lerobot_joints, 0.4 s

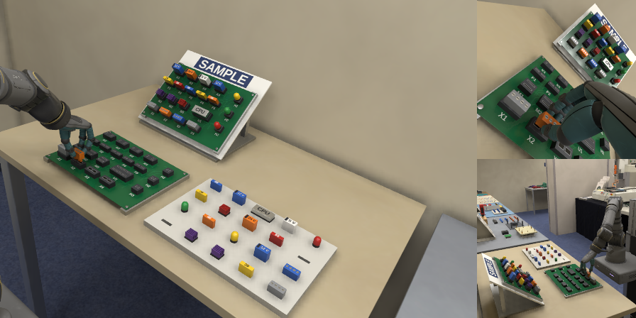R joints -35 10 7 107 -41 42 71, 447 259 40, 1 1 -100, 100 -5 1, 9, tips 13 28 105, 20 48 106, 6 50 105. Torso joints 428. Base. Camera -52 -471 581, 74 43 -52, 57 -81 14
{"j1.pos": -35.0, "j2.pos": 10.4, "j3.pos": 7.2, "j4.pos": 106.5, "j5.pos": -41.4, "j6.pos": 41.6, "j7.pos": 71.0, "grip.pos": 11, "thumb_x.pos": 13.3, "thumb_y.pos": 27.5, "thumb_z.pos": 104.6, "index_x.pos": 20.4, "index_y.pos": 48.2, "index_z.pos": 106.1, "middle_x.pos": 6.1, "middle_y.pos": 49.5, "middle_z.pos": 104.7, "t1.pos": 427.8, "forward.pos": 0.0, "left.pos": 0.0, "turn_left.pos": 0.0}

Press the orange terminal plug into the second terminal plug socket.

{"j1.pos": -35.7, "j2.pos": 11.0, "j3.pos": 6.5, "j4.pos": 108.5, "j5.pos": -44.2, "j6.pos": 39.6, "j7.pos": 76.0, "grip.pos": 0, "thumb_x.pos": 15.7, "thumb_y.pos": 46.7, "thumb_z.pos": 97.4, "index_x.pos": 18.4, "index_y.pos": 37.5, "index_z.pos": 101.9, "middle_x.pos": 5.2, "middle_y.pos": 41.3, "middle_z.pos": 100.9, "t1.pos": 427.8, "forward.pos": 0.1, "left.pos": 0.0, "turn_left.pos": 0.0}
